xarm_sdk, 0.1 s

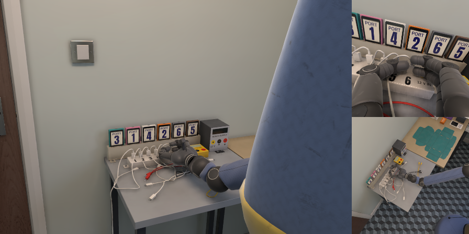R 931 -496 55, 96 -27 -9, -26 -96 13, 4, tips 0 -14 159, 15 8 158, -15 16 161. Base. Camera 48 349 602, 67 -67 -31, -70 -72 4
arm.set_servo_cartesian([930.9, -496.2, 55.5, 124.7, -80.7, 40.0])
arm.set_gripper_position(20)
arm.move_thumb(0.0, -13.7, 158.5)
arm.move_index(15.2, 8.5, 158.4)
arm.move_middle(-15.2, 16.3, 161.5)
base.move(0.0, 0.0, 0.0)

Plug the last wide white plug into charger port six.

arm.set_servo_cartesian([930.7, -498.1, 44.8, 124.5, -80.2, 39.9])
arm.set_gripper_position(0)
arm.move_thumb(0.0, 4.6, 146.6)
arm.move_index(15.2, -2.5, 152.1)
arm.move_middle(-15.2, -3.8, 150.9)
